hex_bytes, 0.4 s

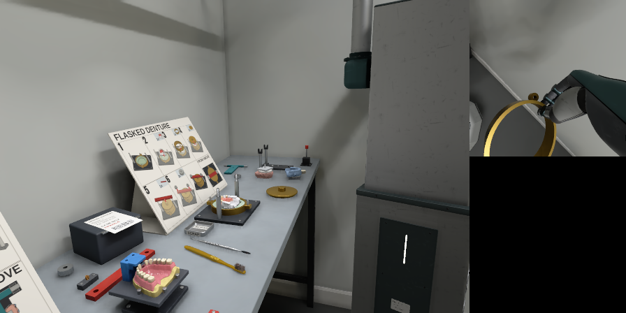R 784 222 1157, 6 95 -32, 31 29 91, 0, tips 16 41 124, 20 55 125, 3 54 125. Base. Camera 364, -1 22 98, 100 4 0

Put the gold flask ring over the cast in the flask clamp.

800800800800800800FF68008008008008008008008008004E17F9849
